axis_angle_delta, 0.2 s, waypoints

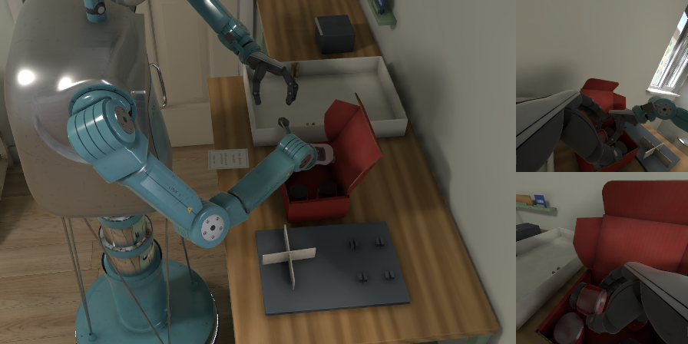R 503 34 884, -17 57 -81, 99 10 -14, 47, tips 14 17 124, 21 79 125, 4 79 125. L 421 131 1015, -10 -87 -49, -98 17 -10, 63, tips 15 -8 125, 21 -86 125, 4 -86 125. Base. Camera 205 -1073 2049, 10 68 -73, 99 -13 1

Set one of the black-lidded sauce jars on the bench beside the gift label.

right position: -1.2 -0.3 2.8; rotation: 0.98 -0.02 -0.22 4.6; gripper: 3.2; thumb: 0.1 1.2 -0.2; index: 0.0 -0.9 -0.1; middle: 0.0 -0.4 -0.1
left position: 0.4 -1.2 0.7; rotation: 0.34 -0.81 -0.48 15.8; gripper: 6.4; thumb: 0.0 0.0 0.0; index: 0.0 0.0 0.0; middle: 0.0 0.1 0.0
base: 0.0 0.0 0.0
